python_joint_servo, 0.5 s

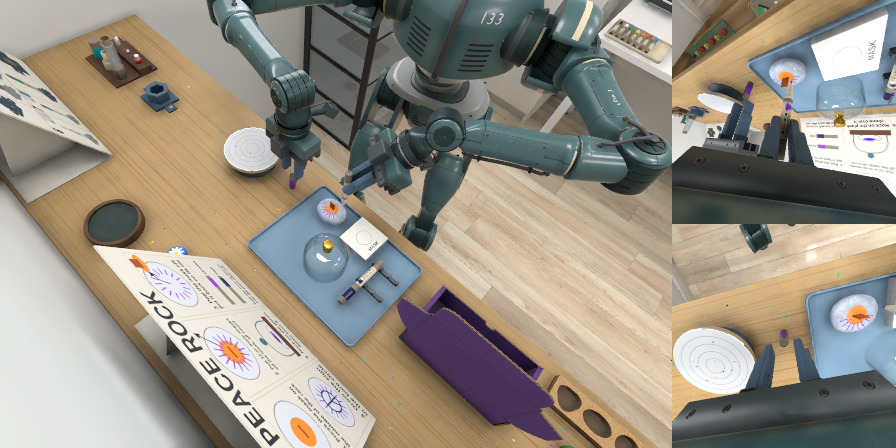R joints 88 45 -87 104 -91 92 -103, 456 -191 70, 0 0 -100, 32 95 0, 28. L joints 95 29 -96 110 -110 45 -147, 474 -56 125, 37 -59 -71, 85 53 1, 12. Torso joints 352. Base. Camera 925 64 743, -50 -14 -86, -43 90 10
right.servo_j([1.529, 0.786, -1.514, 1.807, -1.592, 1.609, -1.797])
right.gripper.move(0.028)
left.servo_j([1.650, 0.505, -1.673, 1.924, -1.925, 0.793, -2.567])
left.gripper.move(0.012)
torso.move(0.352)
base.move(0.000, 0.000, 0.000)

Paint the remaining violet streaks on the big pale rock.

right.servo_j([1.528, 0.790, -1.514, 1.811, -1.592, 1.607, -1.805])
left.servo_j([1.625, 0.498, -1.684, 1.918, -1.963, 0.778, -2.554])
left.gripper.move(0.000)
